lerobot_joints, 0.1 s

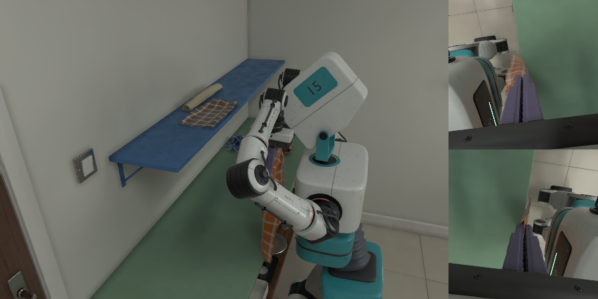R joints 140 34 -74 111 142 -109 2, 235 -121 402, 9 0 -100, -100 0 -9, 3. L joints 142 34 -78 110 143 -107 -1, 237 115 401, 8 0 -100, 100 -1 8, 2. Torso joints 294. Base. Camera -14 1103 999, 33 -83 -44, -93 -35 -4
{"right_j1.pos": 139.9, "right_j2.pos": 34.2, "right_j3.pos": -74.5, "right_j4.pos": 110.8, "right_j5.pos": 142.4, "right_j6.pos": -109.1, "right_j7.pos": 1.6, "right_grip.pos": 2, "left_j1.pos": 142.3, "left_j2.pos": 33.8, "left_j3.pos": -77.8, "left_j4.pos": 110.1, "left_j5.pos": 143.0, "left_j6.pos": -107.2, "left_j7.pos": -1.1, "left_grip.pos": 1, "t1.pos": 293.9, "forward.pos": 0.0, "left.pos": 0.0, "turn_left.pos": 0.0}

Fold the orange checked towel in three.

{"right_j1.pos": 139.9, "right_j2.pos": 34.2, "right_j3.pos": -74.5, "right_j4.pos": 110.8, "right_j5.pos": 142.4, "right_j6.pos": -109.1, "right_j7.pos": 1.6, "right_grip.pos": 4, "left_j1.pos": 142.3, "left_j2.pos": 33.8, "left_j3.pos": -77.8, "left_j4.pos": 110.1, "left_j5.pos": 143.0, "left_j6.pos": -107.3, "left_j7.pos": -1.1, "left_grip.pos": 0, "t1.pos": 293.9, "forward.pos": 0.0, "left.pos": 0.0, "turn_left.pos": 0.0}
